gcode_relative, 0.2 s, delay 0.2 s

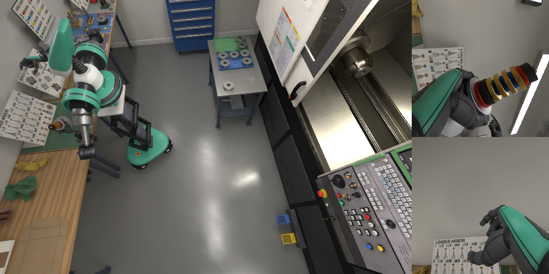R 528 -221 440, 48 75 -46, 85 -26 47, 40, tips 15 9 124, 15 85 125, 6 43 74, -10 40 66, -21 39 59. L 345 165 278, 28 -64 71, -95 -30 10, 59, tips 9 -14 123, 19 -88 125, 3 -88 125, -12 -92 121, -29 -90 108. Base. Camera -684 943 1361, -4 -43 -90, -99 13 -2

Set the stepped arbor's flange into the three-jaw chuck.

T1 G91 G1 X-2.3 Y-14.4 Z-9.9 A0.8 B1.3 C-2.0 S39.8
T2 G91 G1 X-1.7 Y5.7 Z3.4 A-1.1 B-0.1 C0.5 S44.0
